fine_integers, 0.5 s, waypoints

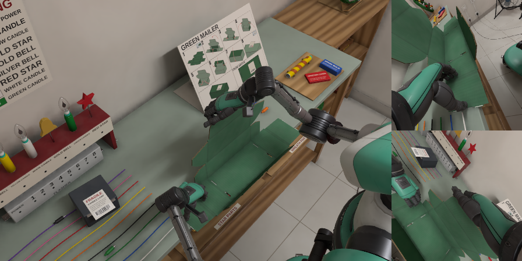R 537 -129 246, -6 -1 -100, 98 18 -6, 0, tips 65 96 80, 23 81 105, 5 84 111, -13 78 106, -31 68 91. L 540 62 17, 1 -1 -100, 6 100 -1, 76, tips 14 -2 124, 21 -92 125, 4 -93 125, -12 -93 122, -28 -94 108. Base. Camera 221 587 1142, 33 -55 -76, -86 -51 0
53745,-12946,24609,-19894,-23788,792,0,6457,9562,7995,2317,8094,10486,472,8444,11137,-1309,7819,10566,-3137,6786,9121,53952,6201,1687,903,31320,-204,7579,1420,-161,12415,2101,-9211,12538,393,-9268,12533,-1245,-9272,12158,-2773,-9367,10760,0,0,0

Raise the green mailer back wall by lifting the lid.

42104,-10440,23845,-17883,-22988,3748,0,6419,9516,7986,2299,7992,10520,477,8515,11182,-1330,7840,10612,-3137,6877,9122,53937,6278,443,827,31414,-70,7959,1518,-157,12514,2069,-9188,12552,233,-10037,12631,-1242,-9291,12158,-2762,-9375,10782,10,9,3
